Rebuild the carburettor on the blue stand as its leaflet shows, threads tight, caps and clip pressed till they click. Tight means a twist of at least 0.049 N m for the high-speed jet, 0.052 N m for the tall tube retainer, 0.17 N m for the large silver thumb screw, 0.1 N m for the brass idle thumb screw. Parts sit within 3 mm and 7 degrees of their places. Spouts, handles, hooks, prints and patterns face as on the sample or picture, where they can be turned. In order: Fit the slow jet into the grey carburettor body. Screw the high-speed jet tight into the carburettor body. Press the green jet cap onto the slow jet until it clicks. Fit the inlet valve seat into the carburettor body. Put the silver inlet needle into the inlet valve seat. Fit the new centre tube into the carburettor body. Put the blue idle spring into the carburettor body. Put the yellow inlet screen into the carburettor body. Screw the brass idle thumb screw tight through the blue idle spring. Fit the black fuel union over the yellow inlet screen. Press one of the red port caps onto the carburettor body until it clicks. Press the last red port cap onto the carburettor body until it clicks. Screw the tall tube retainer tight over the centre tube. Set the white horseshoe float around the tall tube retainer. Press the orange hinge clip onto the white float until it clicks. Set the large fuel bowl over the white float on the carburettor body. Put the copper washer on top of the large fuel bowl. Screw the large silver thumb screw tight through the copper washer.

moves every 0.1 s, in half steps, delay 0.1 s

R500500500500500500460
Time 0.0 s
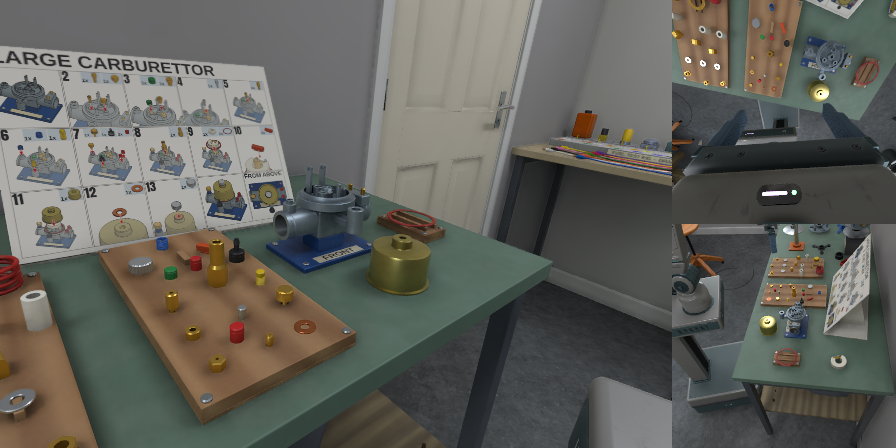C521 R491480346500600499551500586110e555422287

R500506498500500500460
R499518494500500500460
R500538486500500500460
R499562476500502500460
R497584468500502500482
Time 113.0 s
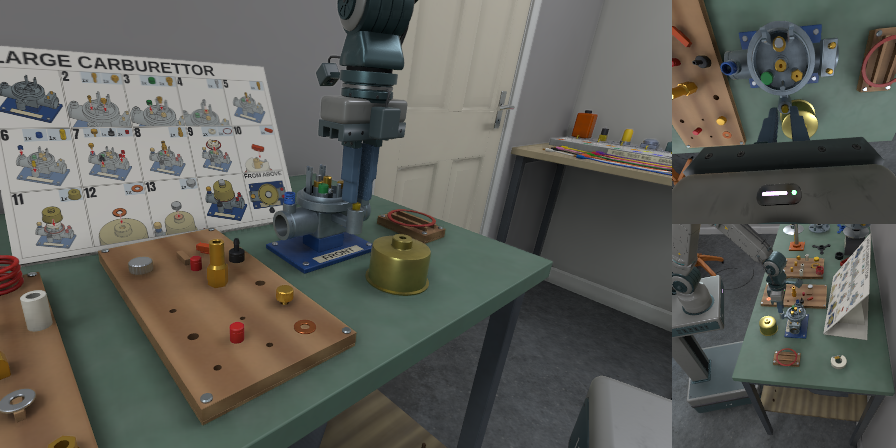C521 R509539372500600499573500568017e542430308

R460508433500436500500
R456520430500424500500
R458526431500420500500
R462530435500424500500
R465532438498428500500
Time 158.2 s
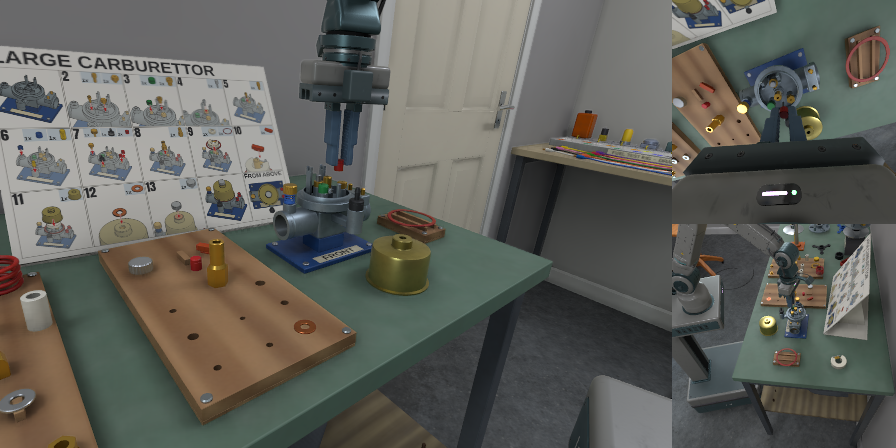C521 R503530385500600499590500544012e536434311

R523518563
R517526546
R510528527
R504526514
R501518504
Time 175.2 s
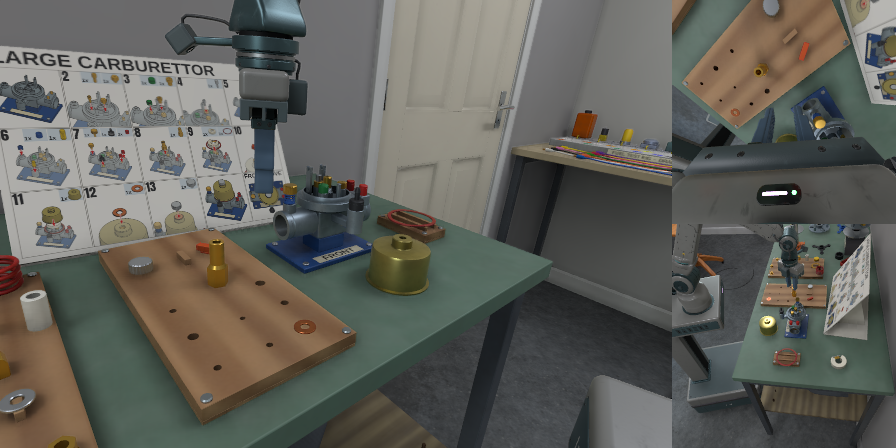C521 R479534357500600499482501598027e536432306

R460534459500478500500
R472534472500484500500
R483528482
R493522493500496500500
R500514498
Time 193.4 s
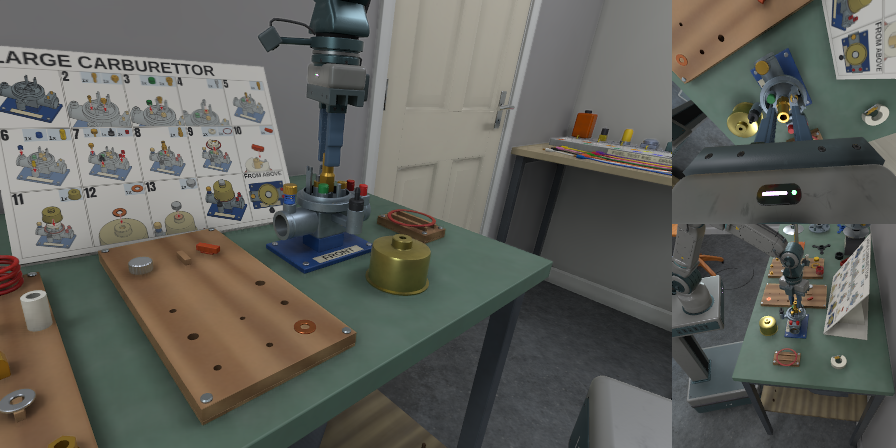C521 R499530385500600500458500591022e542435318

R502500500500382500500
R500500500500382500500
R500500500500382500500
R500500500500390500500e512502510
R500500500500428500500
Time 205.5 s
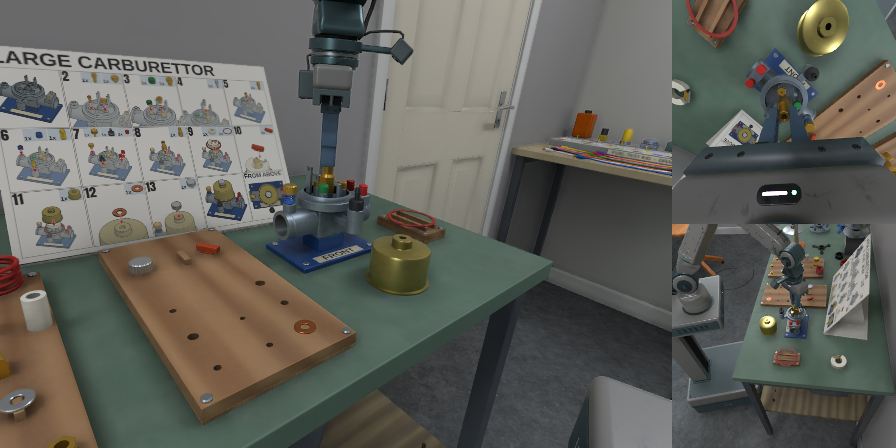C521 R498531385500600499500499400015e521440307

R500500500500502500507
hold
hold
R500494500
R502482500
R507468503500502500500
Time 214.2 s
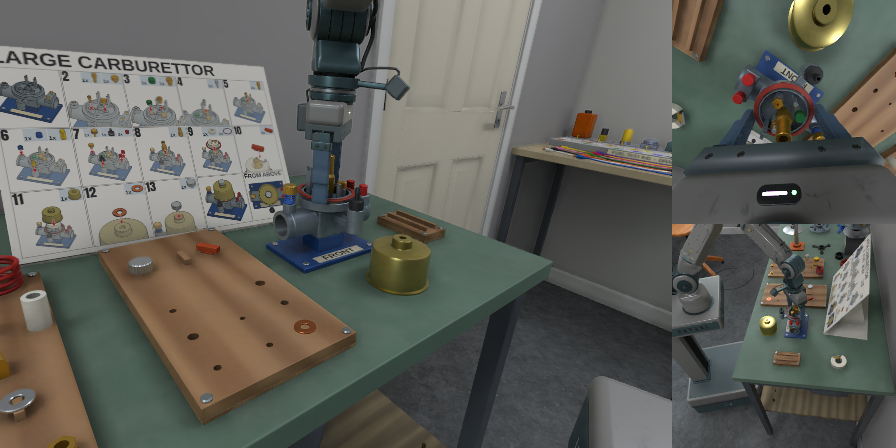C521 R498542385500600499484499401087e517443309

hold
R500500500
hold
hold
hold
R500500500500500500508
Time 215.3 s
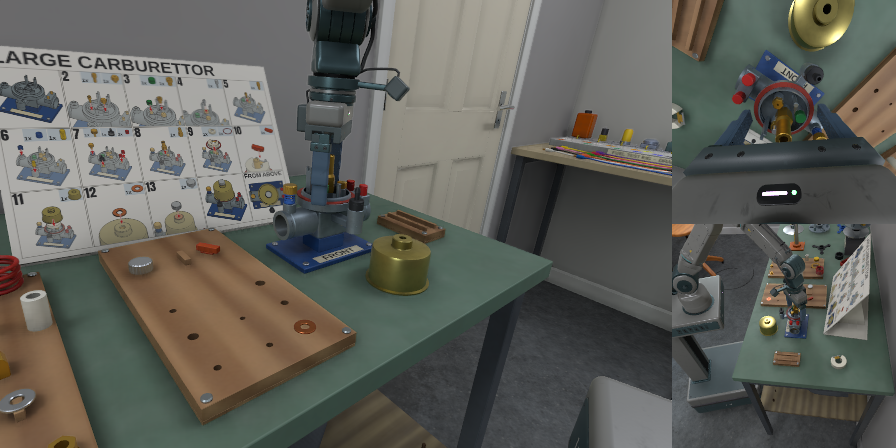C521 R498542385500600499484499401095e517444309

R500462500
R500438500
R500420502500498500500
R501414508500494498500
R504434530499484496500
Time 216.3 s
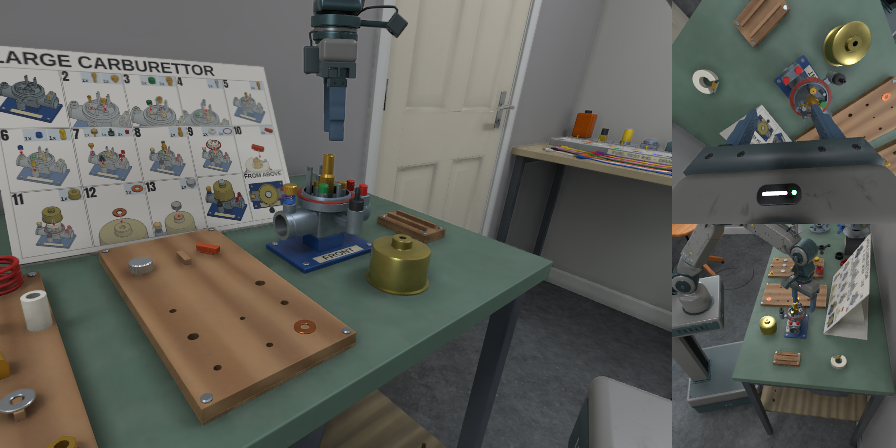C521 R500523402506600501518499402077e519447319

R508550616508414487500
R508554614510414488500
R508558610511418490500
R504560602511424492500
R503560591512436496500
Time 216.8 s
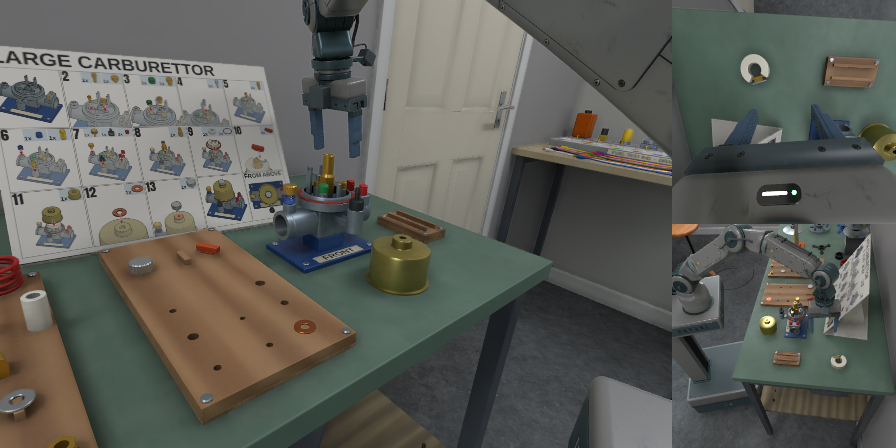C521 R502536431512598514580499440077e521466340

R501558577510448499500
R500554561508462499500
R500548542506474499500
R500538526504484499500
R498526514504490499500
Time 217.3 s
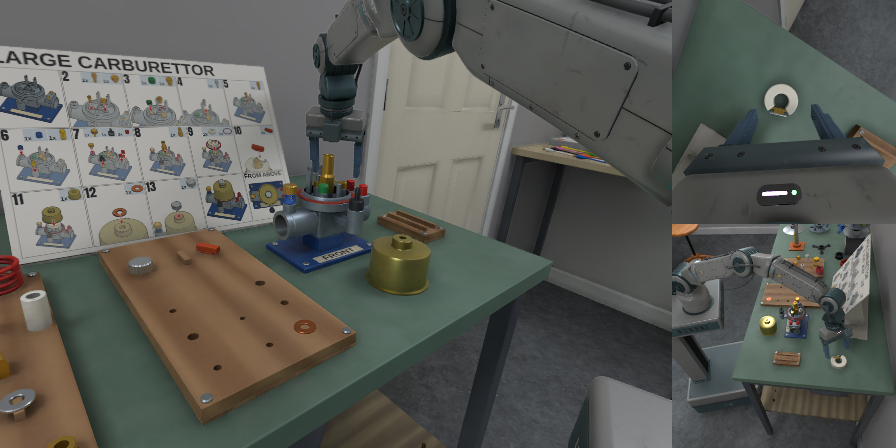C521 R502552450505597525598500480077e526483353

R499518506
R498510502
R500504500
R500502500
R500500500500498500500
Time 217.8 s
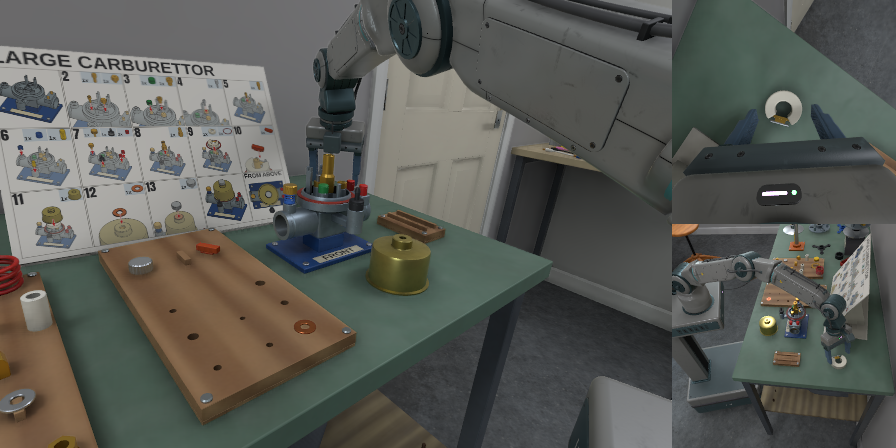C521 R502555451505596526598500483077e526484353

R500500500
hold
hold
hold
R500506498
R498514498
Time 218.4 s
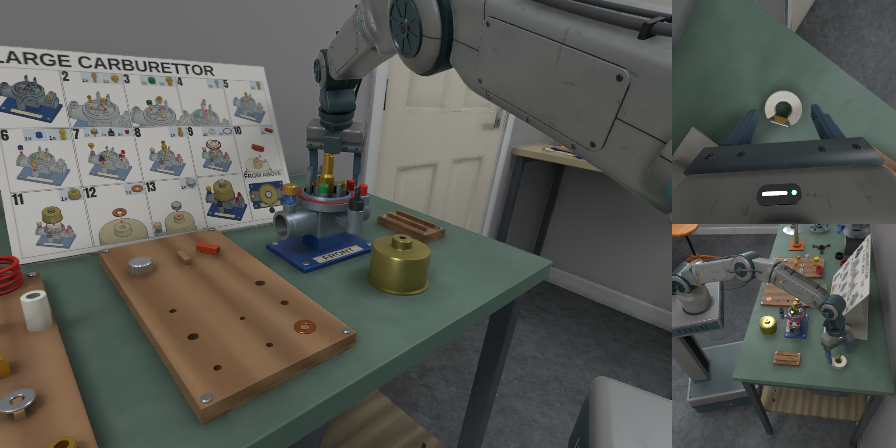C521 R502555451505596526599500483077e526484353

R498524498
R498532500
R500530500
R500522500
R500510500
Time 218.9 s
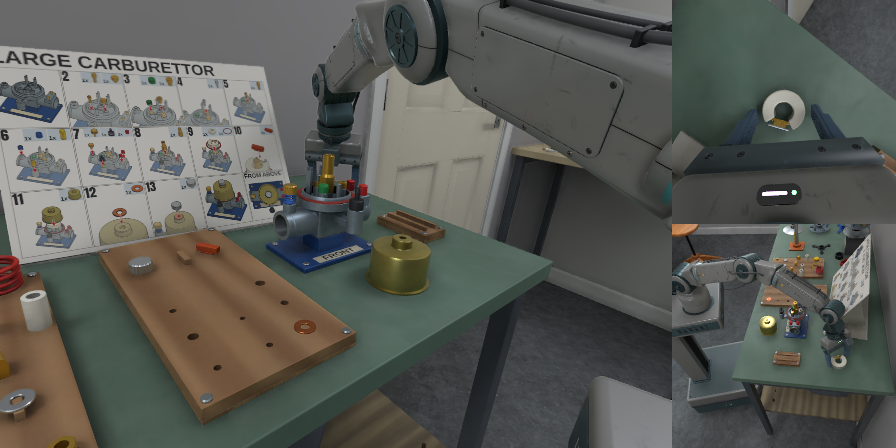C521 R502562451505596526599500483077e525486354

R500506500
hold
R502502500500500502482
hold
hold
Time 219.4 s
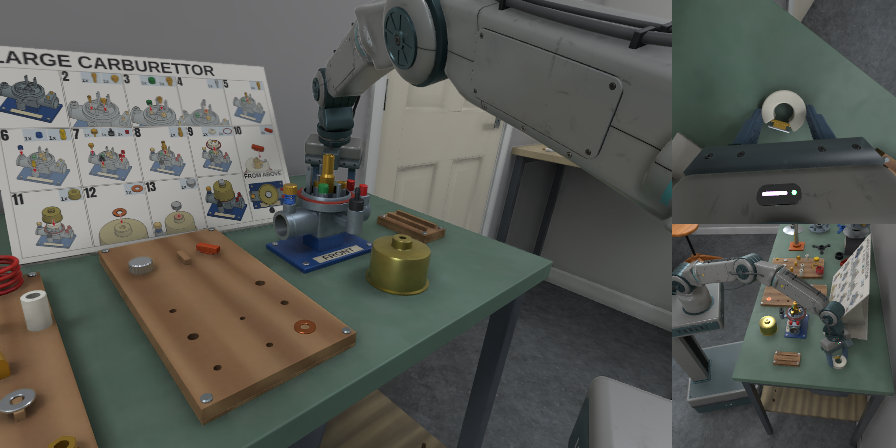C521 R502563451504596526599501483061e525486354

hold
R498498500500500500497
R500486498500502500500
R499472494500506500500
R499448478500518500500
R498432456500534500500
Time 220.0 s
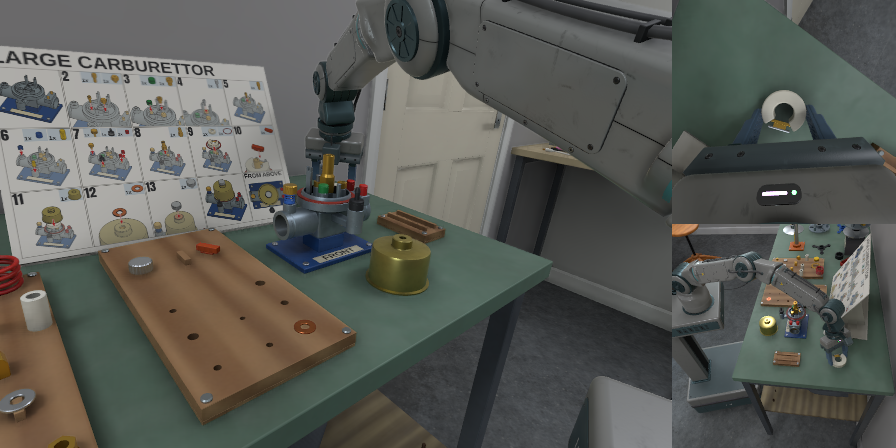C521 R502559450505596526598501480061e525485353

R496418430500554500500
R497414409500572498500
R496418402500584498500
R496426400500592500500
R498434399500594500500
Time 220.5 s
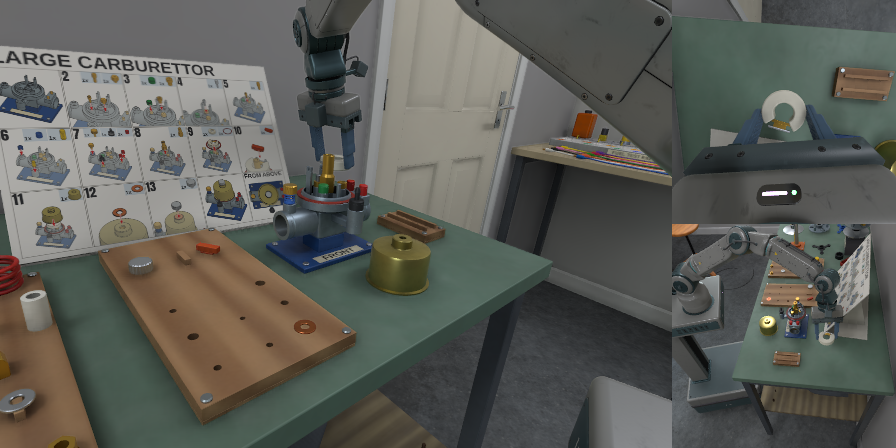C521 R501539430519596520572500431061e517467338

R498438397500594500500
R493442396498594498500e472474443
R491446392498594500500
R491452390498590500500
R491460390498582500500
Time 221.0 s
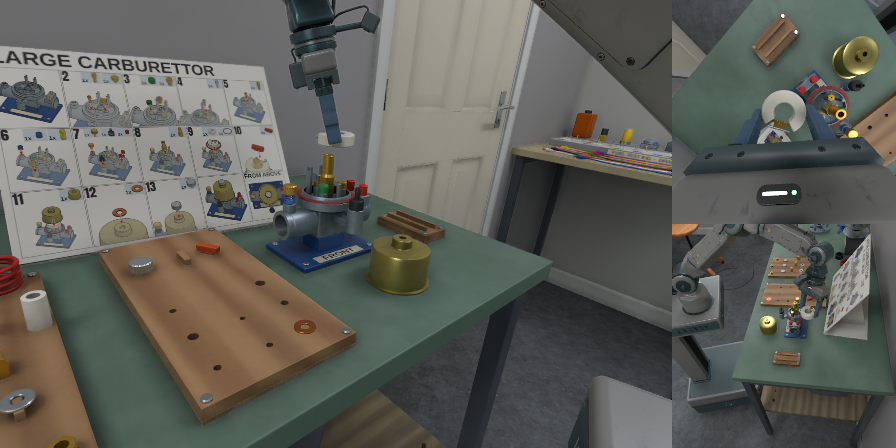C521 R500523401527596498490500400061e509456319

R492480402498566498500
R491506422498548498500
R496530454498528500500
R497546482498512500500
R500542498
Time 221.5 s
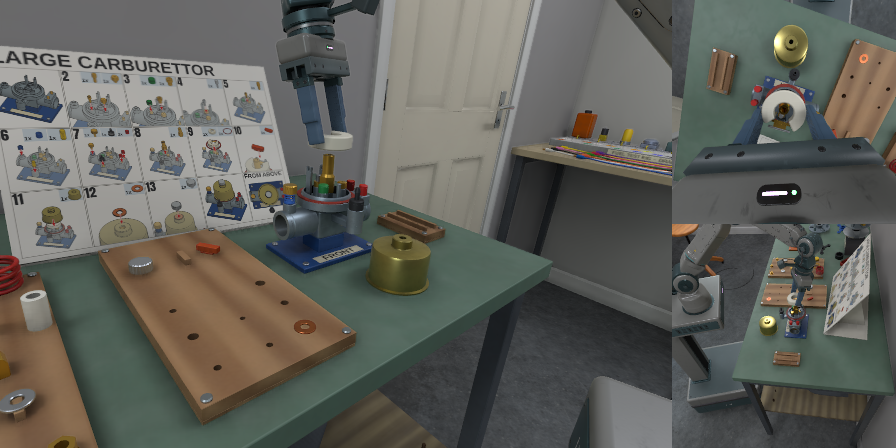C521 R499524385524596487455499411061e508451310

R498532502
R500518500
R500510500
hold
hold
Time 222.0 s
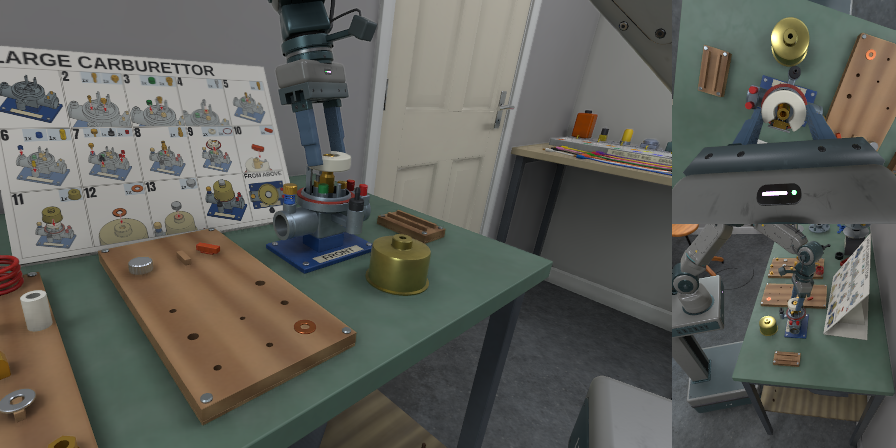C521 R499530385525596486454499411061e506453310

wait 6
R502502502
R502504502
R500508502
R500510500
R500512500
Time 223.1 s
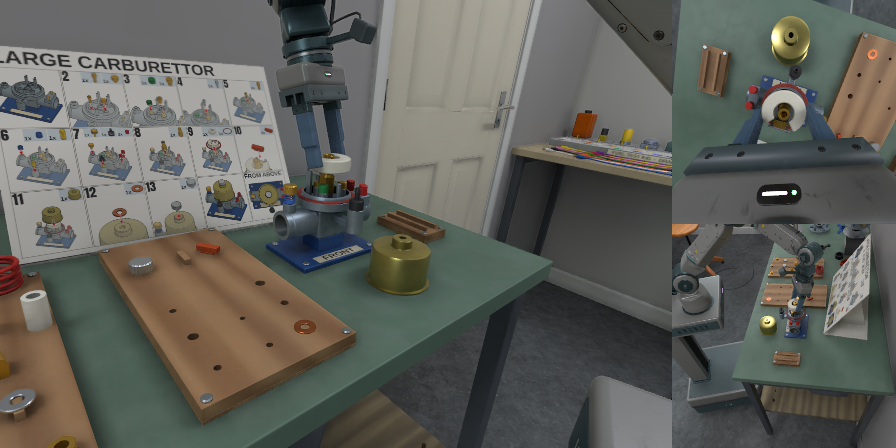C521 R499531385524596486454499411061e506453311

R500512500
R500510500
R500510500
R500510500
R500508500
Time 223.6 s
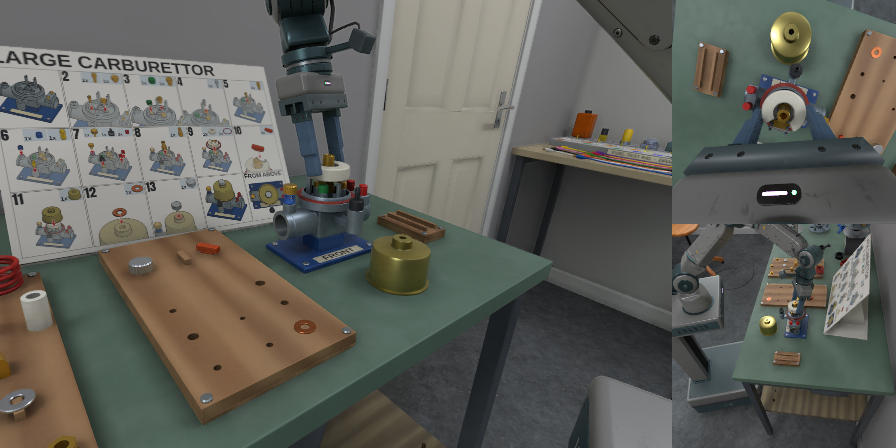C521 R498534385524596487454499411061e506454311

hold
hold
R502502500500500500507
hold
hold
hold
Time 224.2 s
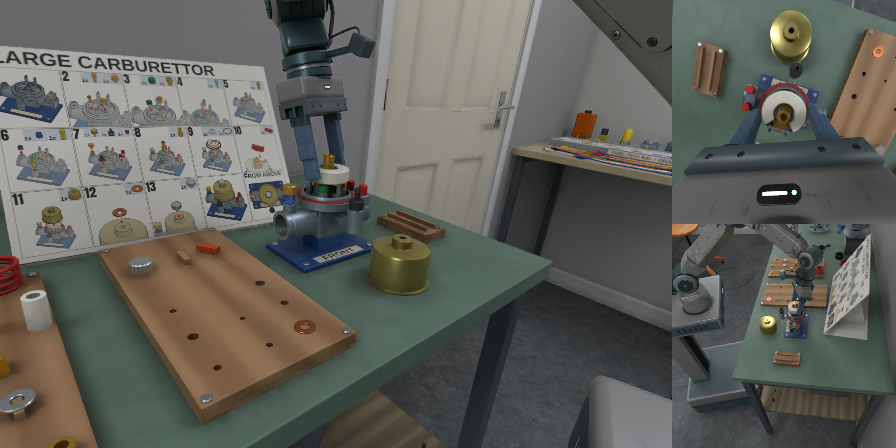C521 R499535385524596486454499411068e505454311

R500496500
R500488500
R500474500
R498454498500494502500
R492440497500488502500
R472454490503470504500
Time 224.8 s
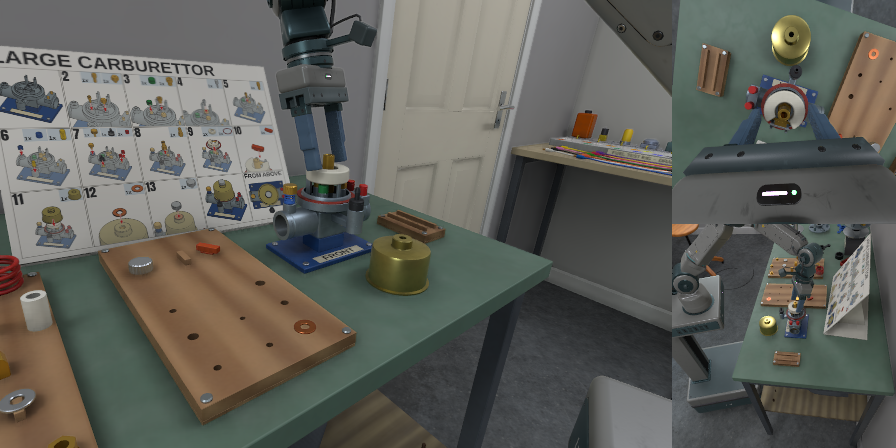C521 R499530385524596487455499410068e507453310

R453484482503452506473
R438512476501432510500
R438530476502422512500
R438540478500416514500
R440544476498414514500
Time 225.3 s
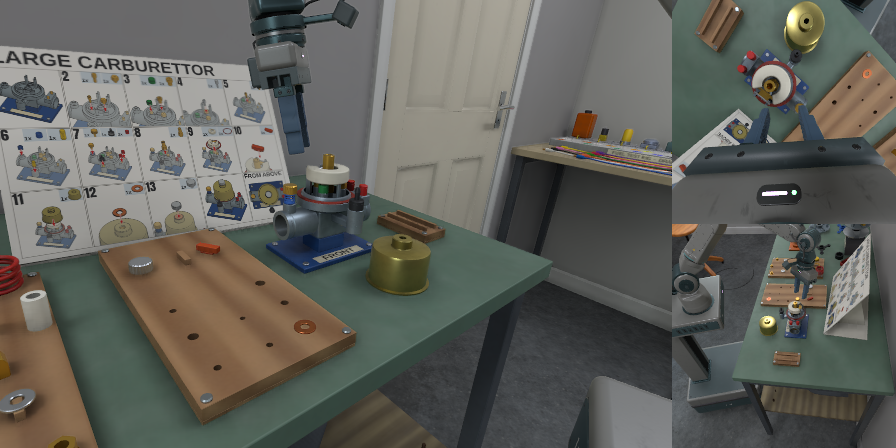C521 R487527381521598499500499400041e509447303

R442546478496414513500
R444548476494414513500
R444550476493416511500
R446552477491422509500
R451552479491430507500
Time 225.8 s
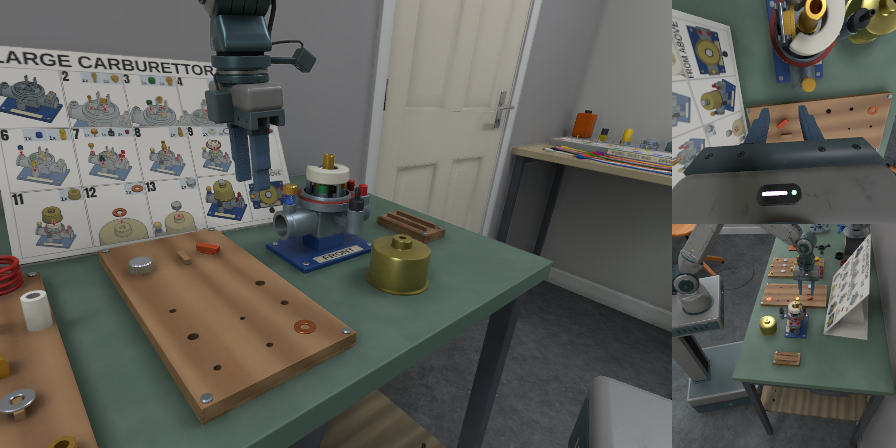C521 R472539375506600505569499428041e511445303

R457550480491440507500
R465544481493452505500
R472540486494464503500
R480530491496478501500
R489522493498486500500
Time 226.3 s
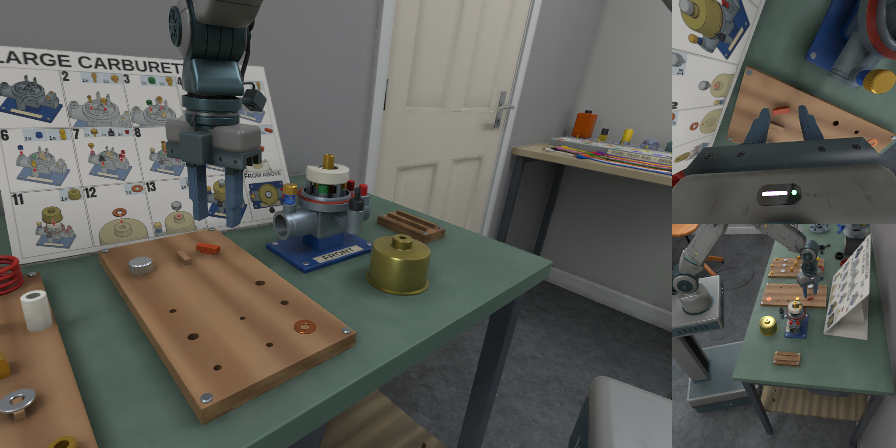C521 R462551369500600500595500470041e509450309

R493512497
R498508498
R500504500500500500500
hold
hold
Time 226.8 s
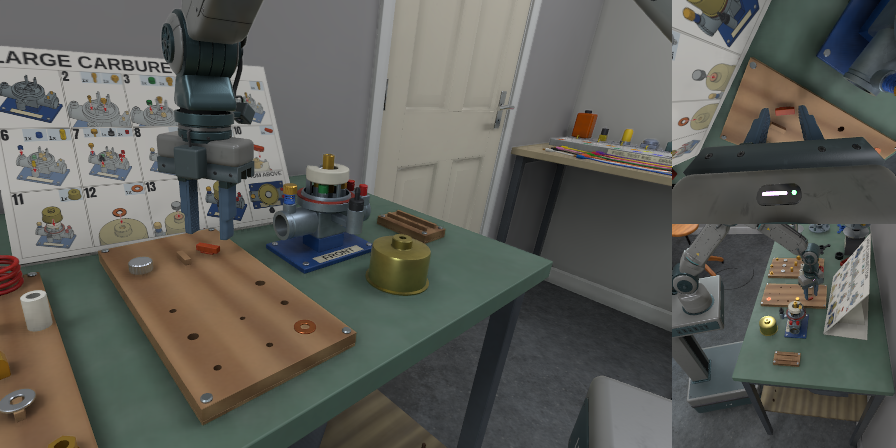C521 R460555369500600499597500476041e508451310

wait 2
R500506500
R502514500
R502520500
R500518500
R500514500
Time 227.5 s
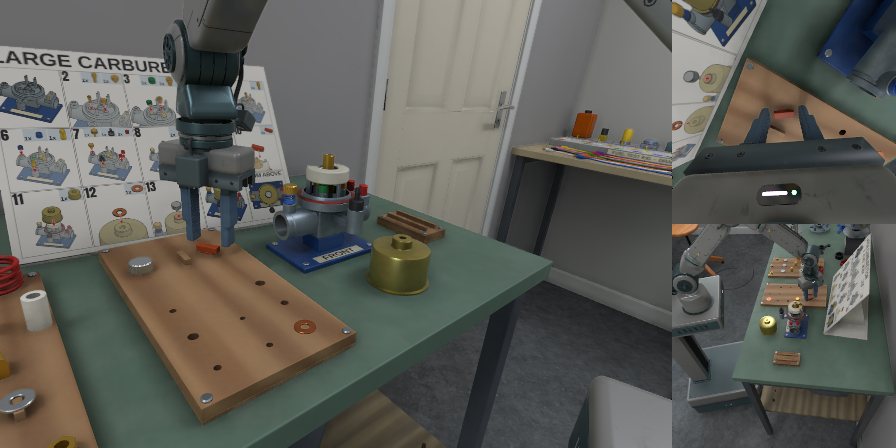C521 R461557369500600499597500476041e507452311

R500508500
hold
hold
R500500500500502500460
hold
R500500500500500500500
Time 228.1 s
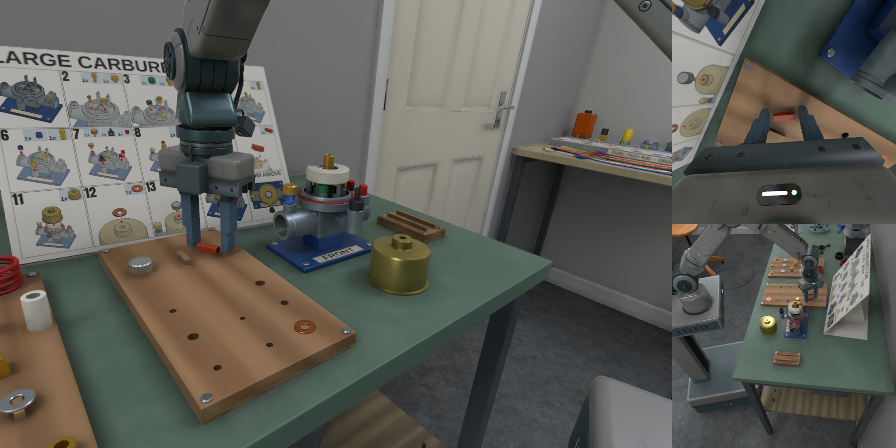C521 R460559369500600499597500475030e507453311

hold
R500492500
R500482502
R509462507500492500500
R522440515500482500500
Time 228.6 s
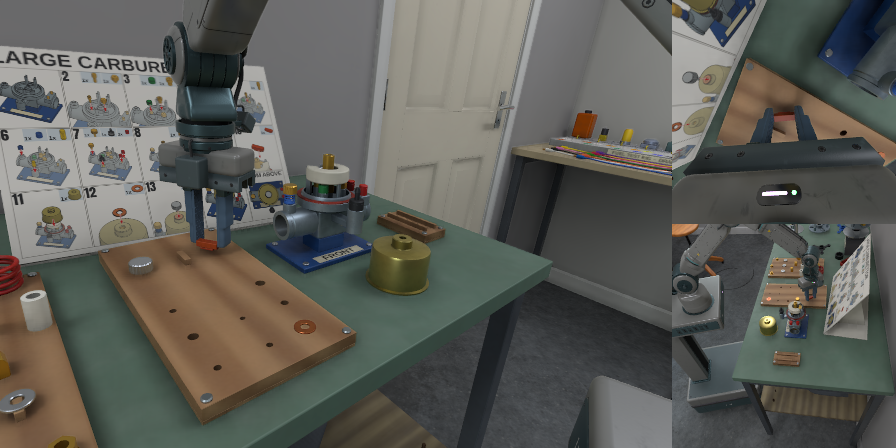C521 R461557369500600499597500476030e507452311

R536426523500472500500
R542426528500466500500
R545434530500462500500
R542440528500460500500
R542446528500460500500
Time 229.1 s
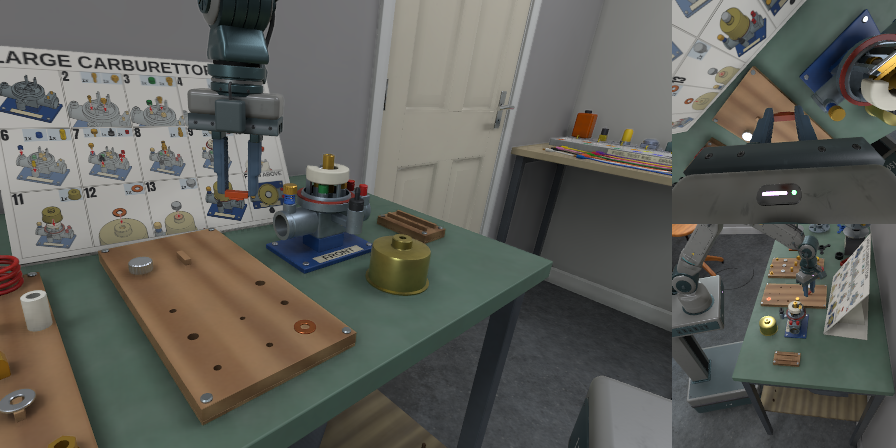C521 R470539375500600499600500503030e517445311

R542450528500460498500
R543454530500460498500
R543456530500460500500
R545458530500460500500
R547460532500460500500
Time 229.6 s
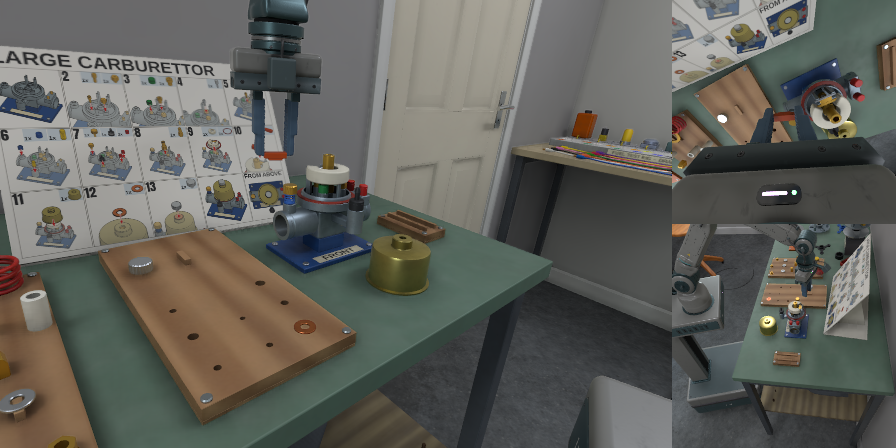C521 R481527383500600499592500538030e526440314

R549470533500462500500
R549484533500466500500
R540504529500474500500
R527528518500482500500
R513540508500490500500
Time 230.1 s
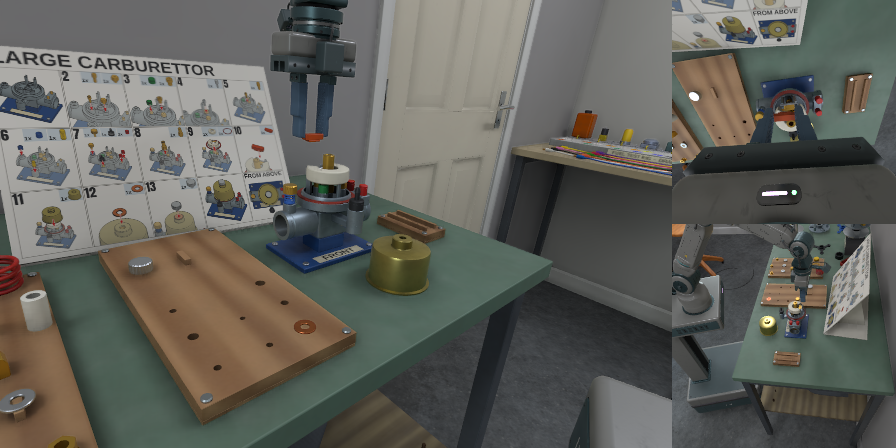C521 R492523391500600499577501563030e533438317

R505534503
R500522500
R500514500
hold
R500502500
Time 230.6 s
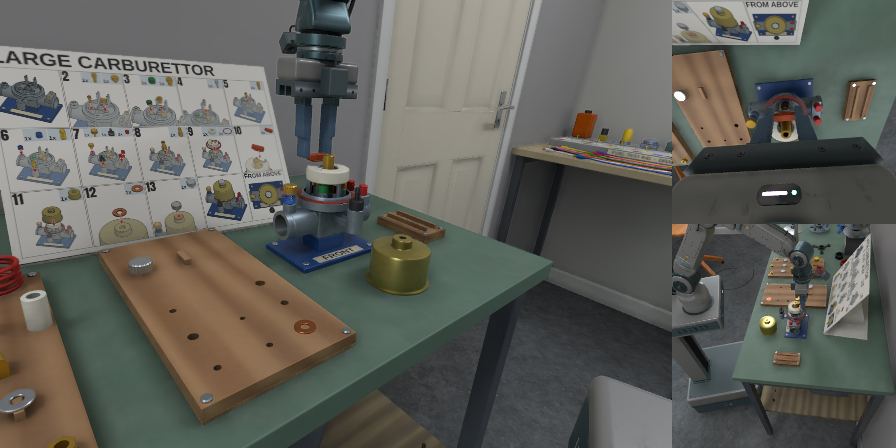C521 R493530391500600499575501566030e532440320

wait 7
R500502500
R500504500
R500508500
R500510500
R500512500
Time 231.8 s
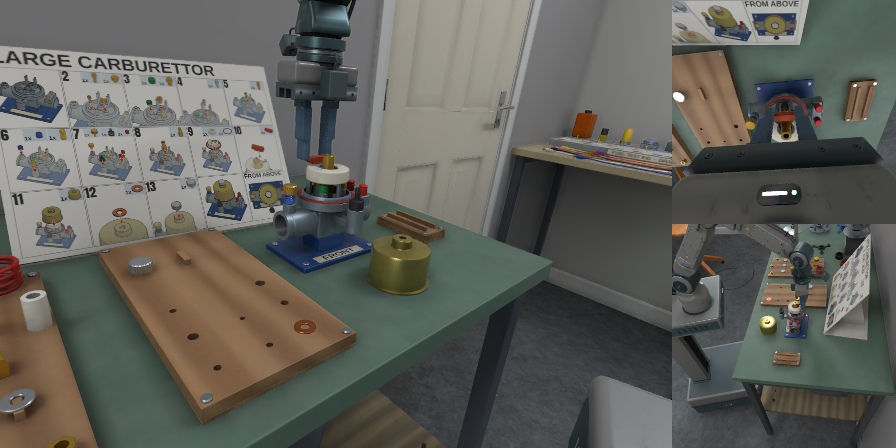C521 R493531391500600499576501566030e532440320

R500512500
R500514500
R500518500
R500522500
R500526500
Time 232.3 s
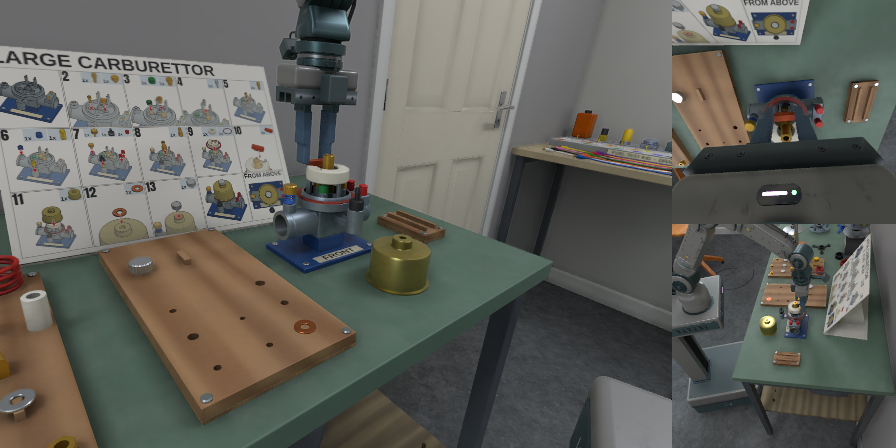C521 R493532391500600499576501566030e532440320

R500530500
R500536500
R500540500
R500542500
R497504505
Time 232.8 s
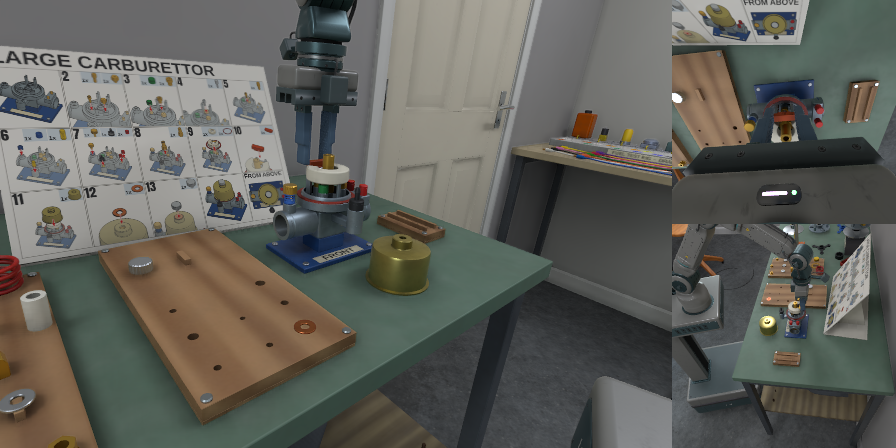C521 R493532391499600500576501566030e532441320

R498504502
hold
hold
hold
hold
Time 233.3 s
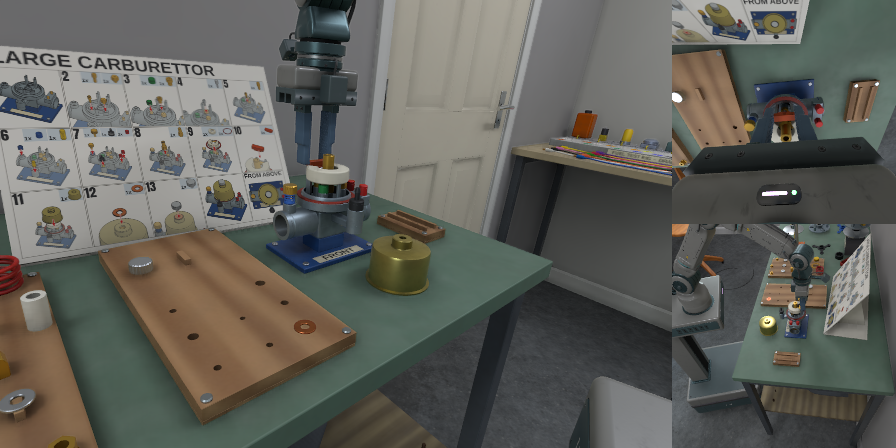C521 R493532391500600499576501566030e532441320

R500500500500500500500
hold
hold
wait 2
R500500500500500500510
R500500500500500500506
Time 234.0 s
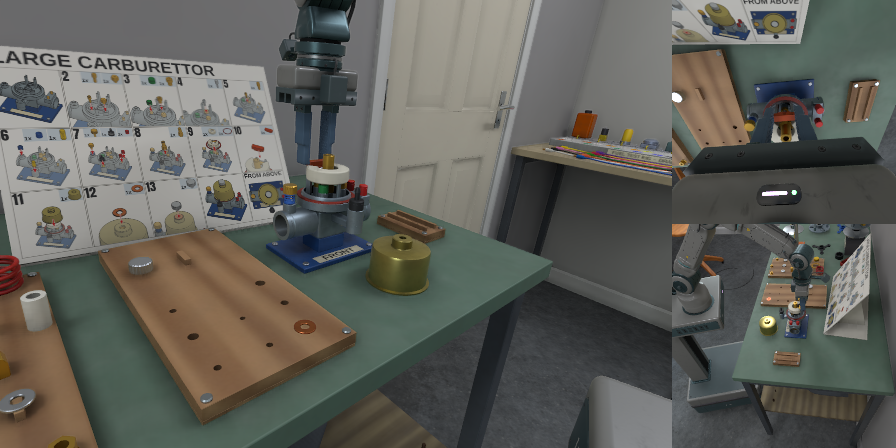C521 R493532391500600499576501566030e532441320

hold
hold
R500496500
R500486500
R505470495
R514456488500502500500
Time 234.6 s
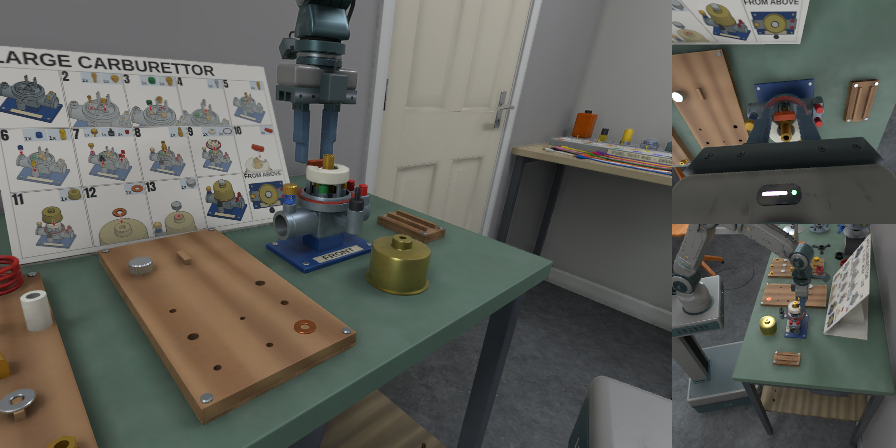C521 R493530391500600499576501566036e533440319

R534460471500504500506
R556478454500508500500
R572504441500510500500
R578522436500512500500
R576538439500512500500
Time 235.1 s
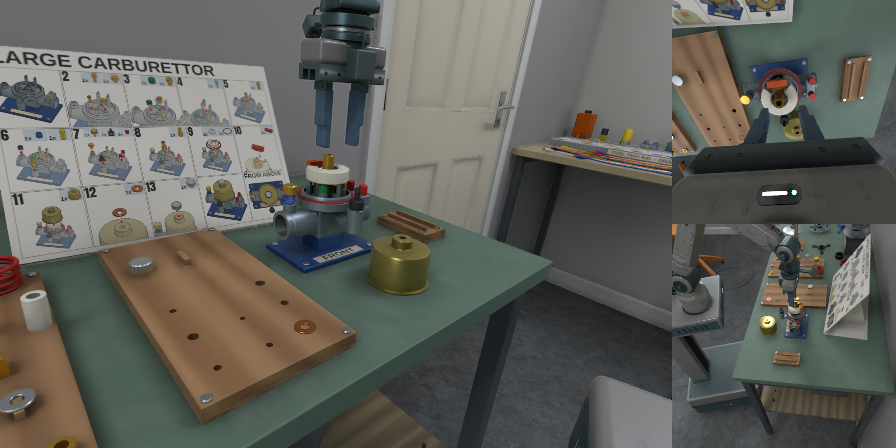C521 R505525381500600499579501561042e542430308

R572546441500512500500
R563550449500512498500
R553552458500510498500
R538548468
R527542478500504500500
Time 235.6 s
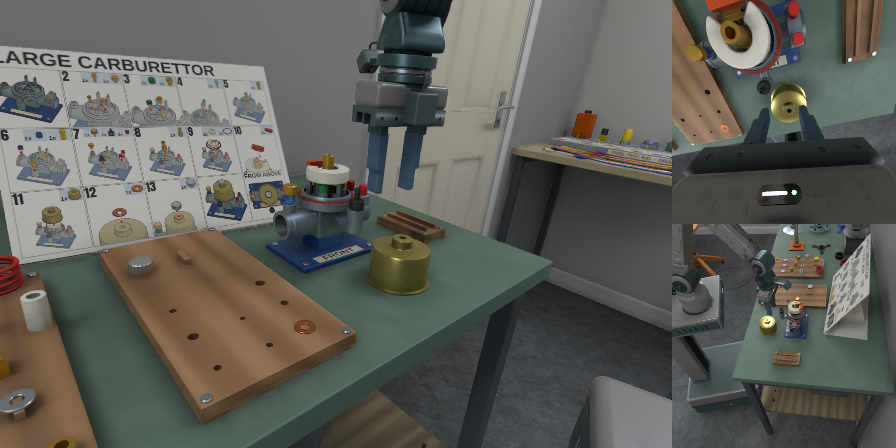C521 R521536369500600500585500553042e548427302

R516534486
R507526493
R502516498
R502510500
R502506500
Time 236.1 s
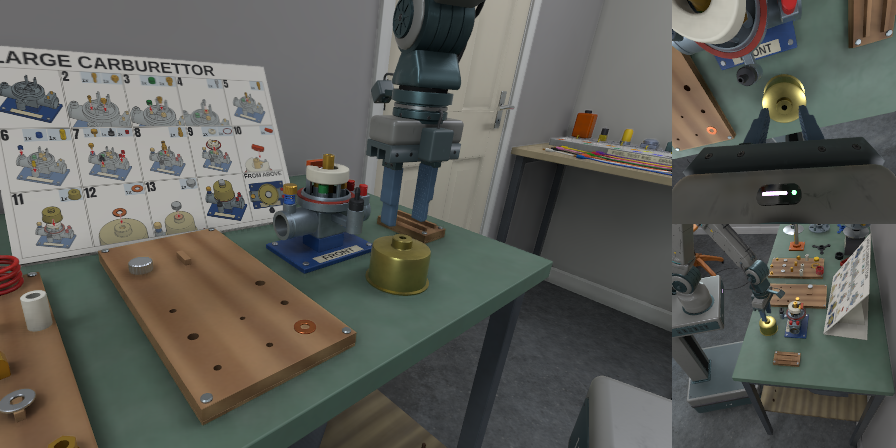C521 R525544366500600500585500552042e548427304

hold
hold
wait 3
R500506498
R500512498
R499522496
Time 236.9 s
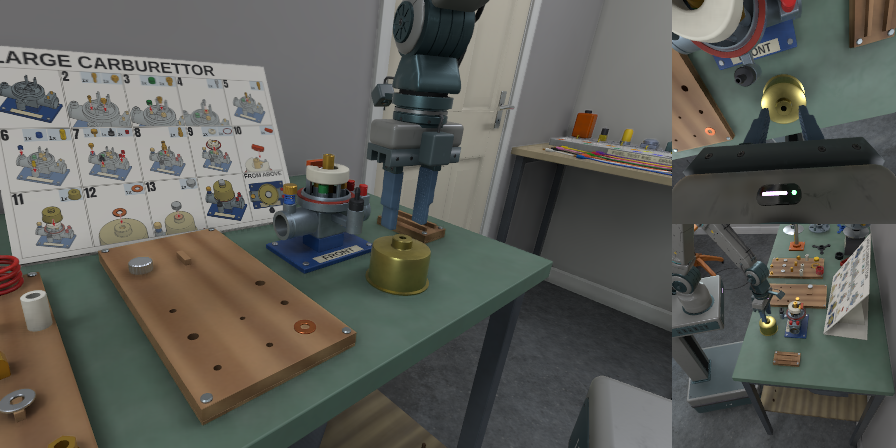C521 R525545365500600500585500552042e548428304

R502528498
R502526498
R500518500
R500510500
R500506500
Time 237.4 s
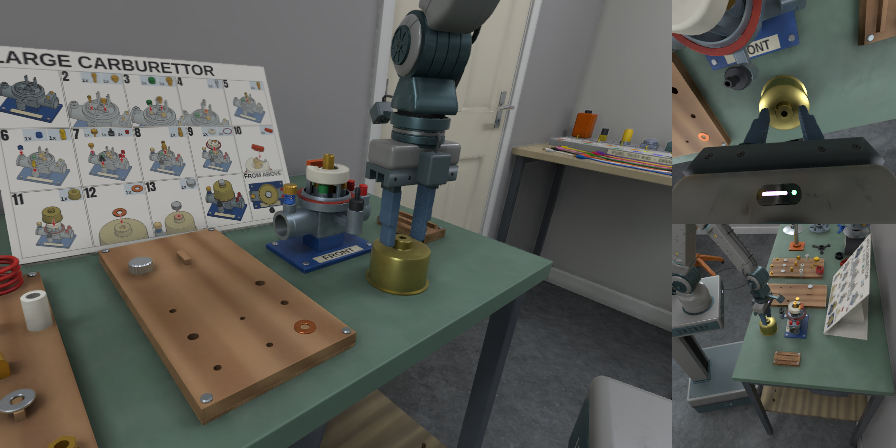C521 R525551365500600499585500552042e546429307

hold
hold
R500500500500500500481
hold
hold
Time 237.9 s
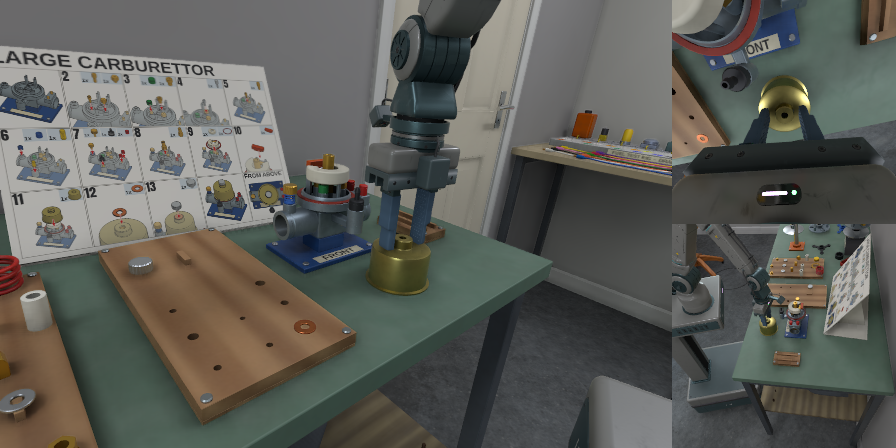C521 R525551365500600499585500552033e545429308

hold
R500496502
R500486502500500500495
R500470500
R500444500
R498418500
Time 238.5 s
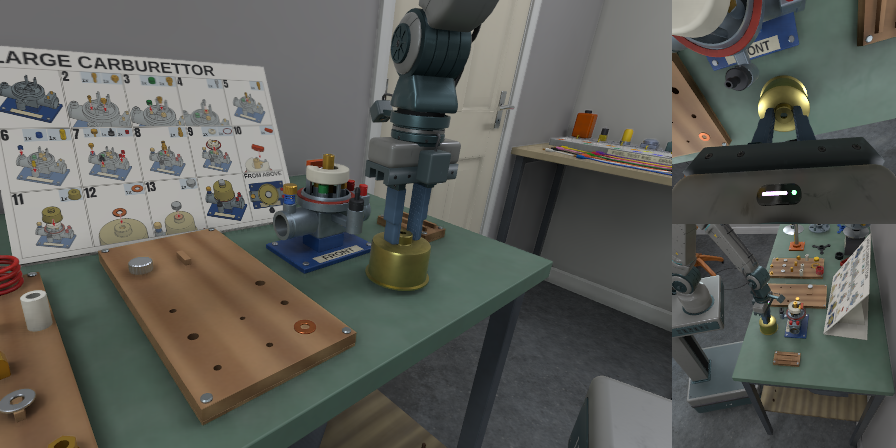C521 R525549365500600499585500552027e546429306

R493396505
R487386508
R476386518
R463392527
R445412542
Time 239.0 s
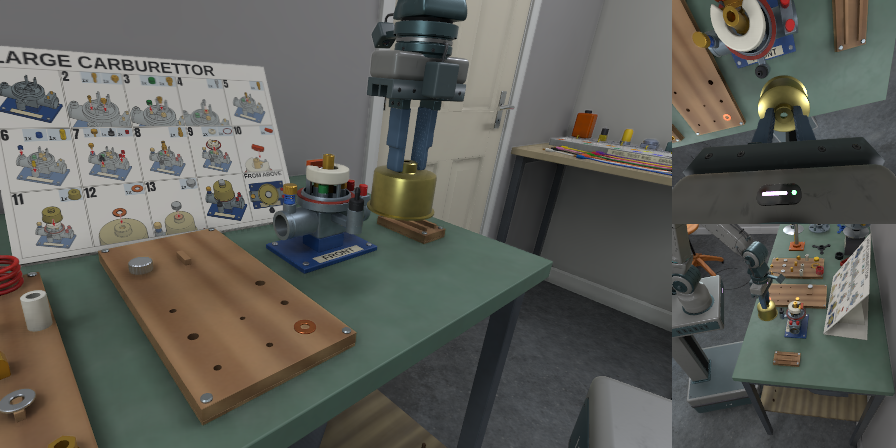C521 R522523367500600500585500552027e553424296

R431436552
R423470557
R427498557
R442520547
R456526534
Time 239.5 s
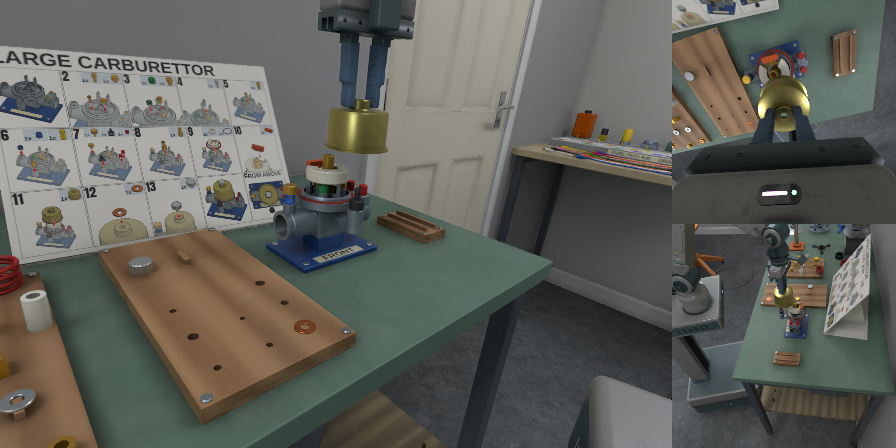C521 R504511381500600499585500552027e542430307

R471524520
R484520512
R493514505
R498508502
hold
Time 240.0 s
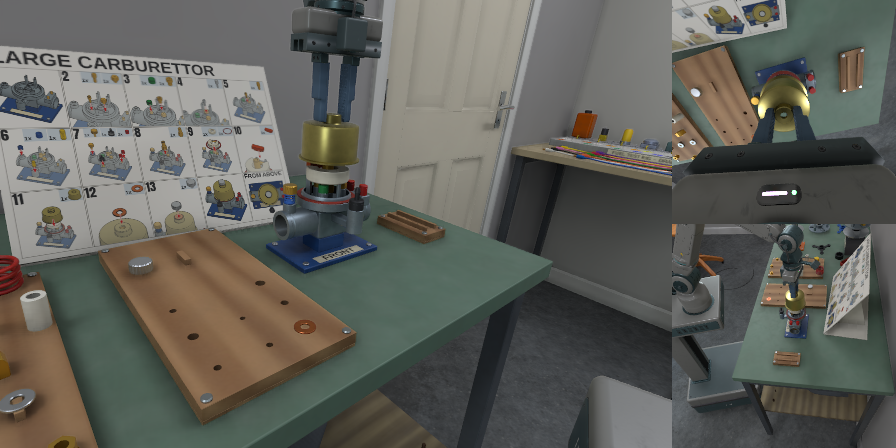C521 R499516385500600499585500552027e538433311

R500500500
hold
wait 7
R500502500
R500504500
R500508500
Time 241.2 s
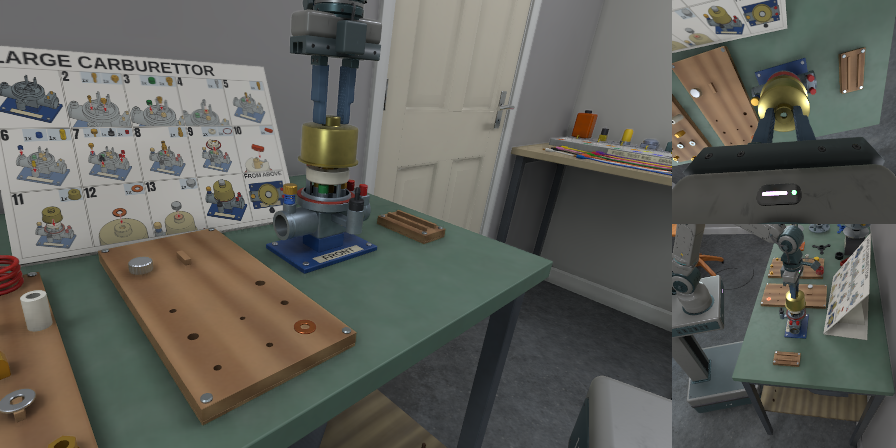C521 R498517385500600499585500552027e538433311

R500510500
R500512500
R500510500
R502510500
R502510500
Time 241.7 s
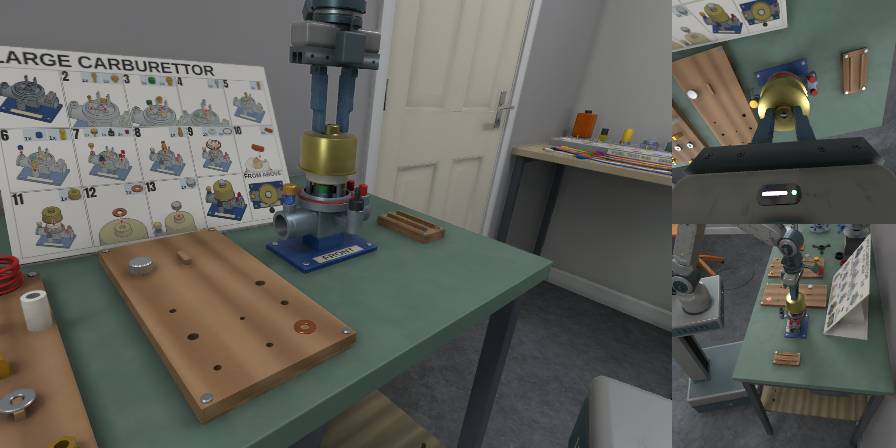C521 R498519385500600499585500552027e538433311

R500510500
R500510500
R500510500
R500510500
R500510500
